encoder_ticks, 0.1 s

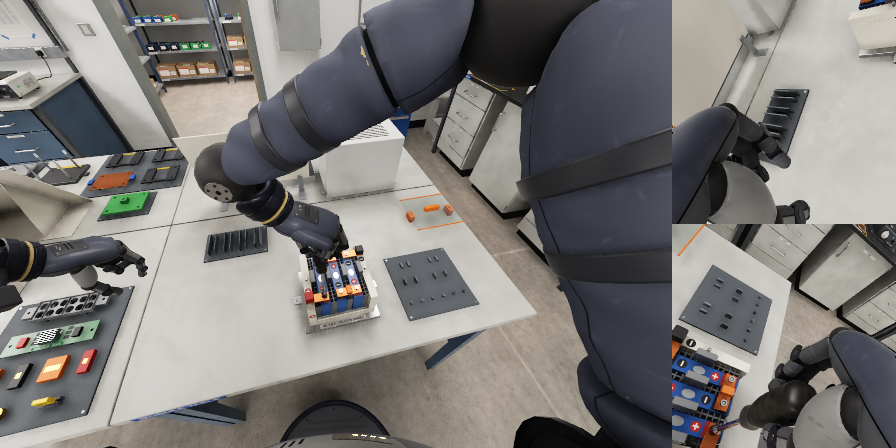R joints 129 -11 -121 95 128 -93 173, 398 13 304, 1 0 -100, 0 -100 0, 23, tips 12 26 124, 24 64 125, 7 65 125, -11 43 56, -22 42 51. L joints 110 105 -112 122 97 -56 -21, 389 401 243, 0 0 -100, -82 57 0, 19, tips 15 -23 125, 16 -70 125, 6 -43 74, -10 -40 66, -21 -39 59. Torso joints 865. Base. Camera 129 -3 675, 67 -4 -74, -5 -100 0
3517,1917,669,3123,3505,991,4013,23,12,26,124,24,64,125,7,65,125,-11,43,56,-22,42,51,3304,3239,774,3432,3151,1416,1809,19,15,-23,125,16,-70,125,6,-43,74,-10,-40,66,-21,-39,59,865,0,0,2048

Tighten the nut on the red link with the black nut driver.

3518,1916,670,3125,3502,991,4012,10,11,26,124,24,64,124,7,65,126,-11,43,56,-21,42,51,3304,3241,774,3432,3152,1416,1807,19,16,-23,125,15,-70,125,6,-44,74,-10,-40,66,-21,-39,59,865,0,0,2048
